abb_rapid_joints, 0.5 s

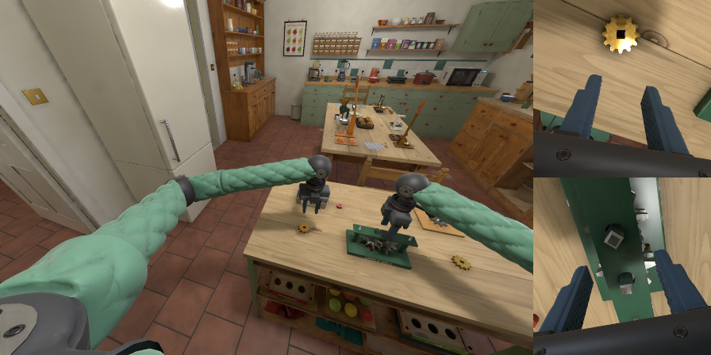R joints 60 53 -66 112 73 -96 -37, 711 -272 933, 0 0 -100, -100 -2 0, 58. L joints 65 30 -72 108 71 -101 84, 706 18 951, 0 0 -100, 20 -98 0, 38. Torso joints 724. Base. Camera 148 25 1499, 77 25 -58, 31 -95 0
T_ROB_R: MoveAbsJ [59.6,52.9,-65.7,112.1,72.6,-95.9,-36.9], vmax, fine, tool0;
T_ROB_R: g_MoveTo 58.0;
T_ROB_L: MoveAbsJ [65.1,29.7,-71.5,107.9,70.7,-101.0,84.3], vmax, fine, tool0;
T_ROB_L: g_MoveTo 38.0;
Set_torso [723.7];
Set_base [0.0,0.0,0.0];

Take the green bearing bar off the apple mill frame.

T_ROB_R: MoveAbsJ [58.1,52.7,-66.4,111.4,70.9,-94.2,-37.3], vmax, fine, tool0;
